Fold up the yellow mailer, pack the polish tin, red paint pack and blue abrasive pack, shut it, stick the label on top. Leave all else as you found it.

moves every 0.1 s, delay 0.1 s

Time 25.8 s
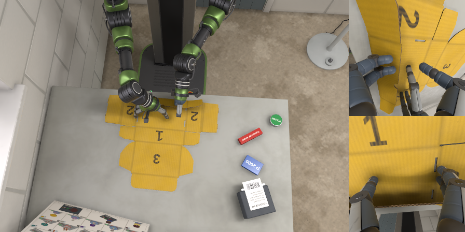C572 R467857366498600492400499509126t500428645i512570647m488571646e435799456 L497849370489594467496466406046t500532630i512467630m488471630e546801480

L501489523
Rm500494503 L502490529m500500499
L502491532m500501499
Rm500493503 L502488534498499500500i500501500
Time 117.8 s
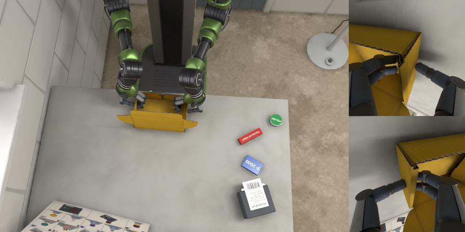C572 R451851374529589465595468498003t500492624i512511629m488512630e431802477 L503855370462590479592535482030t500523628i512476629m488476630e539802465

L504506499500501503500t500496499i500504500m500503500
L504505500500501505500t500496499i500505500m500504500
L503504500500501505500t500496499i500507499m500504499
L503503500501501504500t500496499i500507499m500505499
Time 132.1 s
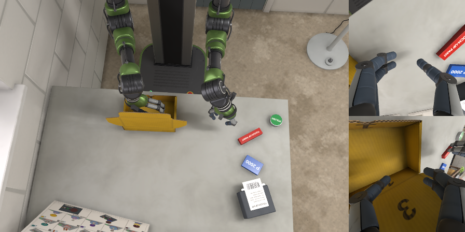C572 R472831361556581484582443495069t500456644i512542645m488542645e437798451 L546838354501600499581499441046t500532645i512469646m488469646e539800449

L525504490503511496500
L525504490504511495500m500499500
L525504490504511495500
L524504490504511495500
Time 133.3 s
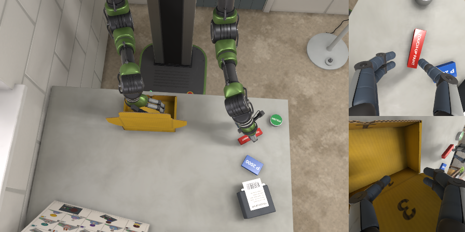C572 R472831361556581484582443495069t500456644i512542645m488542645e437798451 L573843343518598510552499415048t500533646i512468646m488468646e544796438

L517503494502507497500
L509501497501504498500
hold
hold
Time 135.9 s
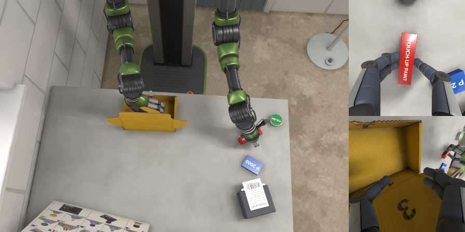C572 R472831361556581484582443495069t500456644i512542645m488542645e437798451 L577855341522597511546500411027t500522646i512478647m488478647e546795436

Lt500489497i500509498m500506498
Li500509498m500507498
Lt500490497
hold
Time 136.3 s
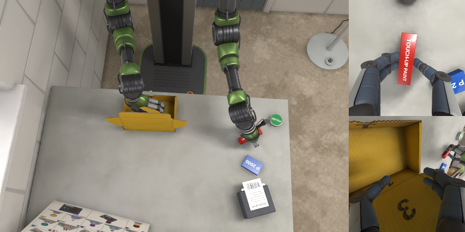C572 R472831361556581484582443495069t500456644i512542645m488542645e437798451 L577855341522597511546500411025t500520645i512478647m488478646e546795436

Lm500507498
Lt500491497
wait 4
L499498501
hold
hold
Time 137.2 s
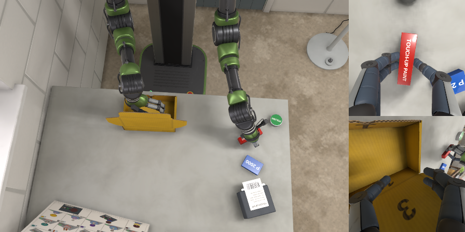C572 R472831361556581484582443495069t500456644i512542645m488542645e437798451 L577855341522597511546500411025t500520645i512478647m488478646e546795436

hold
R482488503496499499500 L498483502498498502500
R464478505492499499500 L497468504496496504500
R446475506491500499500 L493459508493491508500
R439483507494501500500 L489464513489486512500
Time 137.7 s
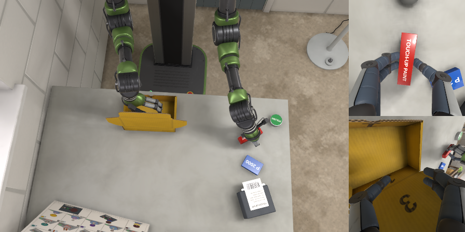C572 R465827361557580480581442499069t500456644i512542645m488542645e434799455 L577849341519598509548499412025t500520645i512478647m488478646e546796438

R437494507 L484473517485480517500
R437503506500501501500 L482480518482475521500
R441515505505500501500 L480484520481473523500
R447523504508500501500 L479485521481472524500
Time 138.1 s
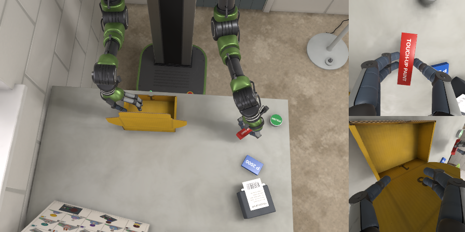C572 R444825363557579477581442500069t500456644i512542645m488542645e430799457 L571840346498600493568496427025t500520645i512478647m488478646e545799449

R464521503 L478485522482472525500
R481511502 L477485522483471526500
R494503502501500501500 L477485523484471527500
L476485523486471528500
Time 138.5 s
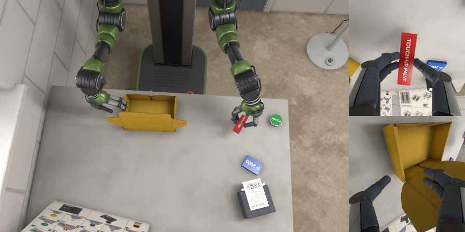C572 R432831364556581482581442496069t500456644i512542645m488542645e427799456 L563835353476592468589507454025t500520645i512478647m488478646e543802463

L476485523487472529500
L475485523489472529500
L474486523490472530500
L472486523491472530500
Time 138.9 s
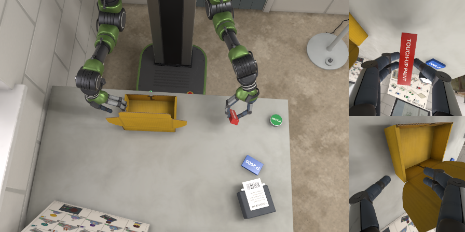C572 R432831364556581483582443496069t500456644i512542645m488542645e427799455 L554829360463574444593533482025t500520645i512478647m488478646e539802478

L470488522492472531500
L467490520494472531500
L464493518496473532500
L461495515499474533500
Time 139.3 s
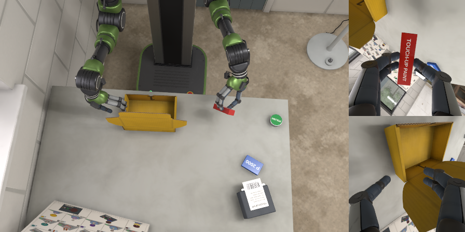C572 R432831364556581483582443496069t500456644i512542645m488542645e427799455 L544825366462555425577564507025t500520645i512478647m488478646e538799492

L459497514501475534500
L457498512504476534500
L455500512506476534500
L454500512507476534500
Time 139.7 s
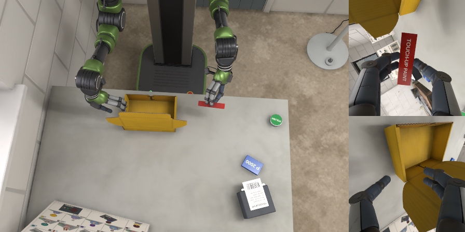C572 R432831364556581483582443496069t500456644i512542645m488542645e427799455 L529824370467542415541587527025t500520645i512478647m488478646e542797499

L453500512509475533500
L453499512511475532500
L453499511513475531500
L453499511515476531500
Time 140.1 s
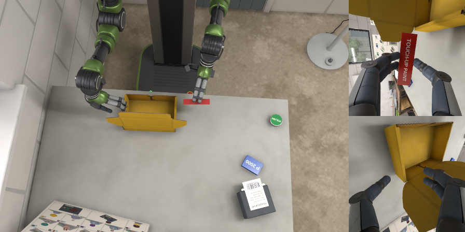C572 R432831364556581483582443496069t500456644i512542645m488542645e427799455 L513824374478540411496590542025t500520645i512478647m488478646e550797498

L453499510517476530500
L453499509519476529500
L455500505520475527500
L457501501521474525500
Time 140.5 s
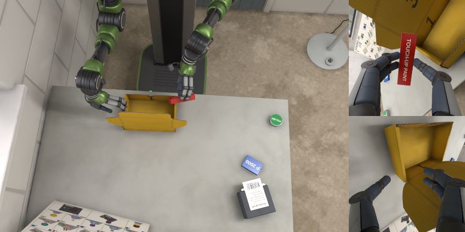C572 R432831364556581483582443496069t500456644i512542645m488542645e427799455 L497824377488552415453572551025t500520645i512478647m488478646e551799489

L460503496522473523500t500492498i500509497m500508498
L462504492524472520500
L464506487526472518500
L466507484527472516500
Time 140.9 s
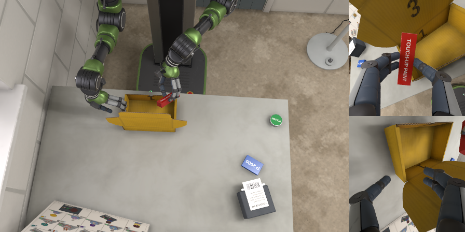C572 R432831364556581483582443496069t500456644i512542645m488542645e427799455 L484826376497571429421542545025t500521646i512479646m488478646e544802474

L467507481527471516500
L469508481527471515500
R501499501 L471511482526473514500
L475517484524476513500
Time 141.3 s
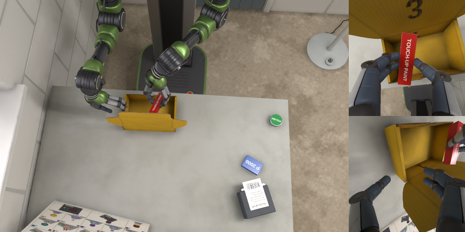C572 R432831364556581483582443496069t500456644i512542645m488542645e428799455 L472829370502590456404514524025t500521646i512479646m488479646e533801458

L482528489517482510500
L489539493511489506500
L495545498505495503500
L499545500
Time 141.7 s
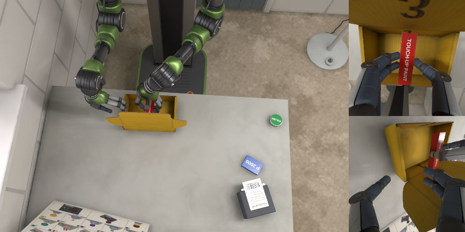C572 R432831364556581483582443496069t500456644i512542645m488542645e428799455 L466840366500597475400501505025t500521646i512479646m488479646e529799451

L501538501
L501531501
L501519501
Lt500493498i500506498m500505498
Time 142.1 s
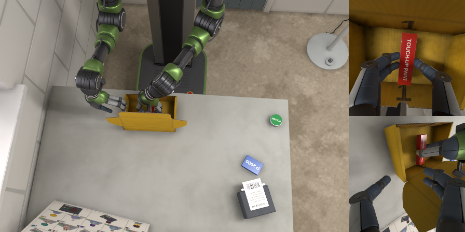C572 R432831364556581483582443496069t500456644i512542645m488542645e428799455 L466853366499597476400500504025t500521646i512479646m488479646e530799452

Lt500498499i500502499m500502499
Lt500501500i500499500m500499500
Lt500502500i500498500m500498500
Lt500503500i500497500m500497500
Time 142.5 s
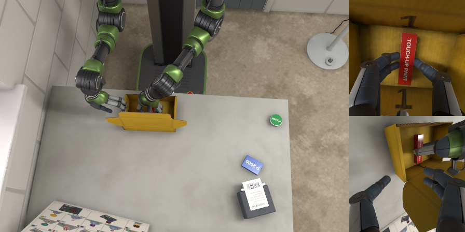C572 R432831364556581483582443496069t500456644i512542645m488542645e428799455 L466854366499597476400500505027t500522646i512478646m488478646e530800452

Lt500504500i500496500m500496500
Lt500505500i500496500m500496500
hold
Lm500499500
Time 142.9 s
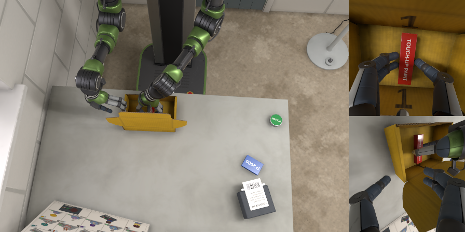C572 R432831364556581483582443496069t500456644i512542645m488542645e428799455 L466854366499597476400500505036t500527646i512474647m488474646e530800452

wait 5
R501499501 L501500500
hold
hold
L501499501
hold
hold
L501478501
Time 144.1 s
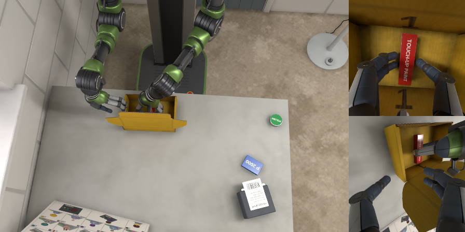C572 R432831364556581483582443496069t500456644i512542645m488542645e428799455 L466854366499597476400500505038t500528646i512473647m488473646e530800452

L501457502499500500500t500504500i500496500m500496500
L503442504496503499500t500512500i500488500m500488500
L505443509491507497500t500520500i500480500m500480500
L510449517483514494500t500526500i500474500m500474500
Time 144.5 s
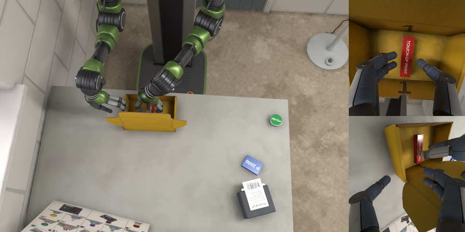C572 R432831364556581483582443496069t500456644i512542645m488542645e428799455 L466841366499596473400501506051t500535646i512467647m488467646e530800453

L514455523475520492500
L517459528470524490500
L519461528467526490500
L521463527467526489500i500498500m500498500
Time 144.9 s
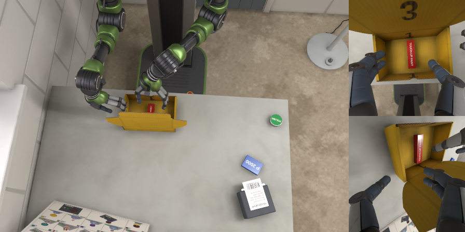C572 R432831364556581483582443496069t500456644i512542645m488542645e428799455 L471825373498585447405515527095t500557646i512445647m488445647e538802467

L524466523468526487500
L530472514469524484500
L538479503470522480500
L547488490472519475500
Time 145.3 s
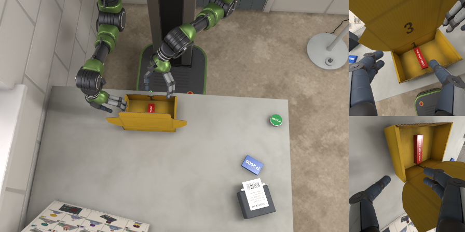C572 R432831364556581483582443496069t500456644i512542645m488542645e427799455 L479813379489560421420543543097t500558646i512443647m488443647e550801482

L555495481473516471500
L560499474476514467500
L563501472478514465500
L564501470481513463500
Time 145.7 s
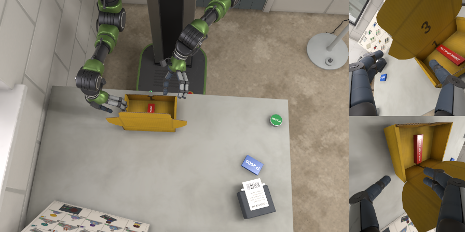C572 R432831364556581483582443496069t500456644i512542645m488542645e427799455 L498811372488537408450578538097t500558646i512443647m488443647e551799492

L564501470483513461500
L564500469486513460500
L564500469489513459500
L564500469492513459500
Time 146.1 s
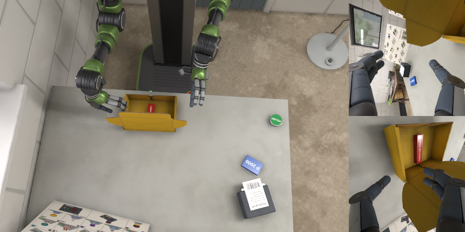C572 R432831364556581483582443496069t500456644i512542645m488542645e428799455 L520811362486524404496597525097t500558646i512443647m488443647e545799493

L563500469495513459500
L562499469498514459500
L560500469501514459500
L556504469503515459500
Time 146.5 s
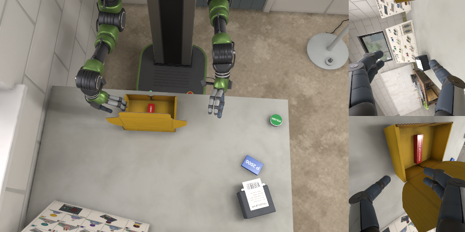C572 R432831364556581483582443496069t500456644i512542645m488542645e428799455 L541811351481526405545588515097t500558646i512443647m488443647e540801483

L551509468506516460500
L543516467510518462500
L537521465513520464500
L530526465517521467500
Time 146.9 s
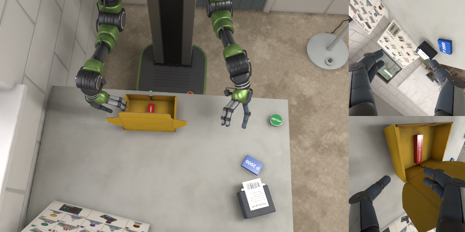C572 R432831364556581483582443496069t500456644i512542645m488542645e428799455 L557815340478543412582557507097t500558646i512443647m488443647e541802468

L526529465519522469500
L523530466522522471500
R500499501 L522529468525523473500
L520527469527523476500
